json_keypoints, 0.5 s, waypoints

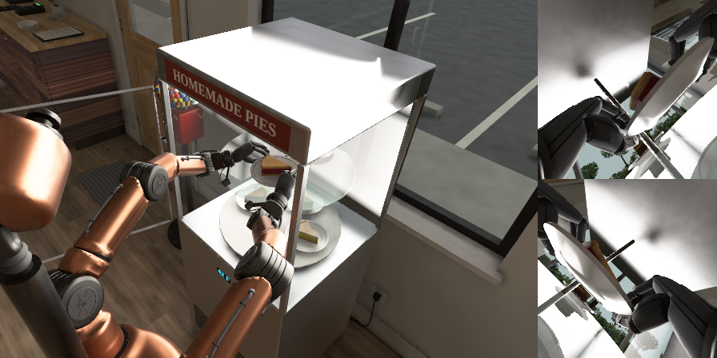R 724 153 339, 87 26 -42, 40 13 91, 4, tips 11 26 104, 18 42 104, 3 45 104, -11 44 103. L 743 288 339, 78 -46 -42, -36 22 -91, 4, tips 10 -26 103, 18 -42 104, 3 -44 105, -11 -41 102. Camera -24 -434 1077, 58 53 -62, 71 -70 6
{"right": {"points": [619.4, 121.7, 389.1, 719.0, 151.2, 327.8, 728.7, 154.4, 350.0], "thumb": [10.7, 26.3, 103.6], "index": [17.7, 41.8, 104.0], "middle": [3.2, 44.8, 104.4], "ring": [-10.7, 43.9, 102.6]}, "left": {"points": [648.9, 343.4, 389.4, 738.5, 291.1, 328.0, 747.1, 285.8, 349.8], "thumb": [9.8, -26.4, 103.4], "index": [17.7, -41.8, 104.1], "middle": [3.4, -44.3, 104.8], "ring": [-10.5, -40.6, 102.5]}}

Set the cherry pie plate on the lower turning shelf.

{"right": {"points": [608.2, 122.0, 389.1, 712.0, 153.3, 336.8, 718.8, 155.5, 355.4], "thumb": [13.4, 31.1, 102.5], "index": [17.7, 41.7, 104.0], "middle": [3.3, 45.0, 104.2], "ring": [-10.8, 42.5, 101.9]}, "left": {"points": [638.8, 344.1, 389.3, 732.4, 289.4, 336.8, 738.5, 285.6, 355.5], "thumb": [12.9, -31.4, 102.4], "index": [17.7, -39.8, 104.1], "middle": [3.3, -42.4, 103.9], "ring": [-10.5, -38.6, 102.5]}}
